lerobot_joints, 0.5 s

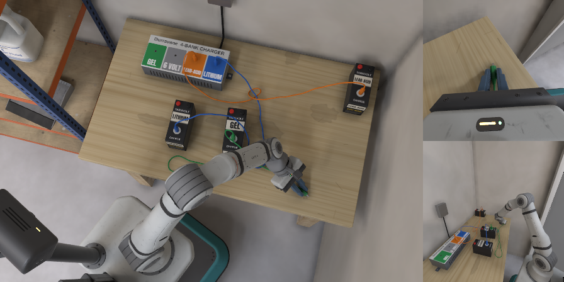R joints 17 29 110 -63 49 -58, 528 -296 16, -3 -69 -72, -100 4 1, 14. Torso joints 369. Base. Camera 188 -281 1538, 19 21 -96, 61 -79 -6
{"j1.pos": 16.6, "j2.pos": 28.7, "j3.pos": 110.4, "j4.pos": -62.9, "j5.pos": 49.2, "j6.pos": -57.5, "grip.pos": 12, "t1.pos": 369.2, "forward.pos": 0.0, "left.pos": 0.0, "turn_left.pos": 0.0}

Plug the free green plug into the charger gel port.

{"j1.pos": 14.3, "j2.pos": 17.8, "j3.pos": 113.4, "j4.pos": -60.6, "j5.pos": 46.3, "j6.pos": -57.2, "grip.pos": 0, "t1.pos": 369.2, "forward.pos": 0.0, "left.pos": 0.0, "turn_left.pos": 0.0}
